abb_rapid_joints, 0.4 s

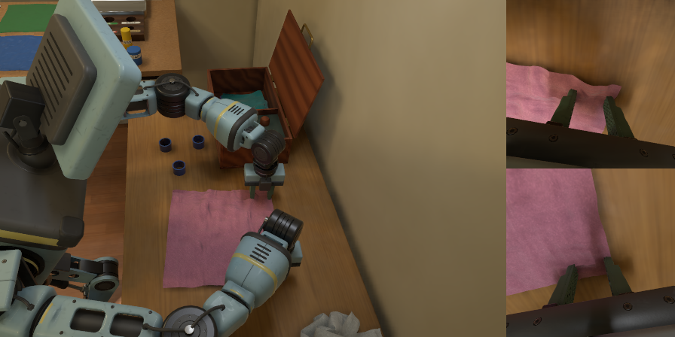R joints 119 23 -90 72 -93 88 -35, 620 -145 16, 0 -1 -100, 100 -10 0, 40. L joints 122 15 -96 61 93 -85 -50, 640 110 16, -1 0 -100, 99 -11 -1, 40. Torso joints 310. Base. Camera 413 -596 959, 18 64 -74, 98 -19 7
T_ROB_R: MoveAbsJ [119.2,23.1,-90.1,72.0,-93.2,87.7,-35.4], vmax, fine, tool0;
T_ROB_R: g_MoveTo 40.2;
T_ROB_L: MoveAbsJ [122.3,15.1,-95.8,61.4,92.5,-84.6,-49.9], vmax, fine, tool0;
T_ROB_L: g_MoveTo 40.3;
Set_torso [310.1];
Set_base [0.0,0.0,0.0];

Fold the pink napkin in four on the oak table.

T_ROB_R: MoveAbsJ [118.7,23.0,-90.3,71.6,-93.5,87.2,-35.7], vmax, fine, tool0;
T_ROB_L: MoveAbsJ [121.7,15.3,-95.9,61.4,92.0,-83.8,-50.1], vmax, fine, tool0;
Set_base [-0.1,0.0,0.0];
